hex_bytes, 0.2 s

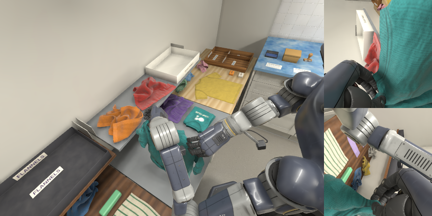R 81 525 311, -51 75 42, -64 0 -77, 0, tips 15 47 121, 22 59 125, 4 59 124, -13 55 122, -27 56 109. L -94 515 424, -65 67 36, -48 0 -88, 0, tips 17 -43 122, 22 -58 125, 4 -56 125, -13 -52 122, -28 -54 109. Base. Camera 978, -6 71 70, 100 8 0

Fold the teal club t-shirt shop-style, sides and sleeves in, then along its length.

800800800800800800FF2800800800800800800800800800800800800800800800800800800800800800FFF800800800800800800800800800800800800800800800800800800
